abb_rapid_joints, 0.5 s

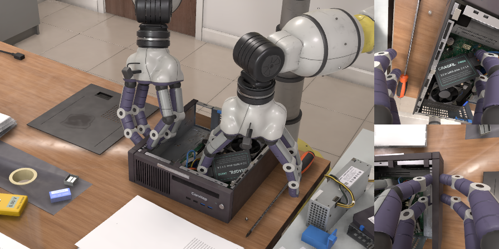R joints 78 -13 -59 28 55 -73 122, 997 124 81, 30 22 -93, 11 -97 -19, 10, tips 29 -18 233, 29 18 232, -29 21 233, -29 -7 232. L joints 79 23 -73 47 -104 95 -45, 923 377 45, -7 -2 -100, 39 -92 -1, 201, tips 30 112 235, 29 -115 234, -29 -116 235, -29 114 235. Torso joints 590. Camera 1924 924 930, -67 -50 -55, -61 79 2
T_ROB_R: MoveAbsJ [78.3,-13.2,-59.3,28.3,55.0,-73.1,122.3], vmax, fine, tool0;
T_ROB_R: g_MoveTo 10.3;
T_ROB_R: Set_thumb [29.1,-17.8,233.5];
T_ROB_R: Set_index [29.5,18.1,232.5];
T_ROB_R: Set_middle [-29.5,20.7,232.7];
T_ROB_R: Set_ring [-29.5,-6.6,232.5];
T_ROB_L: MoveAbsJ [78.8,23.3,-72.8,46.9,-103.7,95.3,-45.2], vmax, fine, tool0;
T_ROB_L: g_MoveTo 201.5;
T_ROB_L: Set_thumb [30.0,111.9,235.5];
T_ROB_L: Set_index [29.5,-115.2,234.5];
T_ROB_L: Set_middle [-29.5,-115.6,234.9];
T_ROB_L: Set_ring [-29.5,113.6,235.4];
Set_torso [589.9];

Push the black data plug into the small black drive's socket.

T_ROB_R: MoveAbsJ [77.8,-12.1,-58.9,30.3,55.0,-73.0,123.4], vmax, fine, tool0;
T_ROB_R: g_MoveTo 0.0;
T_ROB_R: Set_thumb [29.3,17.2,213.5];
T_ROB_R: Set_index [29.5,-20.7,211.6];
T_ROB_R: Set_middle [-29.5,-16.1,214.1];
T_ROB_R: Set_ring [-29.5,17.5,221.3];
T_ROB_L: MoveAbsJ [79.5,22.0,-73.2,44.5,-103.8,95.7,-47.0], vmax, fine, tool0;
T_ROB_L: g_MoveTo 196.1;
T_ROB_L: Set_thumb [29.0,107.0,238.0];
T_ROB_L: Set_index [29.5,-115.1,234.5];
T_ROB_L: Set_middle [-29.5,-115.7,235.2];
T_ROB_L: Set_ring [-29.5,115.1,234.5];
